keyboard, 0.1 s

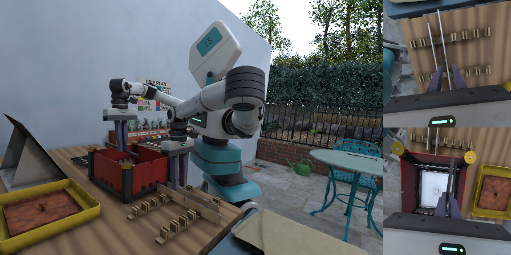R -275 221 767, 10 99 -9, -65 0 -76, 10. L -25 309 651, 8 99 -7, -65 0 -76, 28. Base. Camera 387, 1 14 99, 100 -7 0

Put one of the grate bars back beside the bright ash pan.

R> x10
